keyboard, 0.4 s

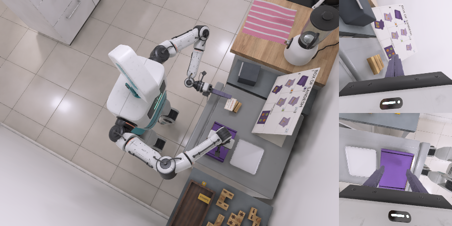R 147 1403 234, 0 100 0, -89 0 45, 80. L 235 1433 527, 92 3 -39, -6 -97 -23, 0. Base. Camera 2388, -9 95 29, 100 9 0

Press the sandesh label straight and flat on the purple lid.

L> a28 f1 s89 e1
